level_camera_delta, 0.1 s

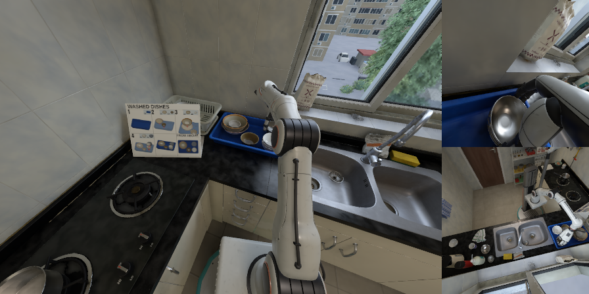R 346 579 765, 0 100 0, 94 0 34, 114, tips 21 -1 177, 34 135 178, 9 134 178, -14 61 80, -31 59 72. Base. Camera 1480, 0 71 70, 100 0 0

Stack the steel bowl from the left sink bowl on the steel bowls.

R500502499500500500485t500514502i499493501m500492500r500500500l501500500 B500500500
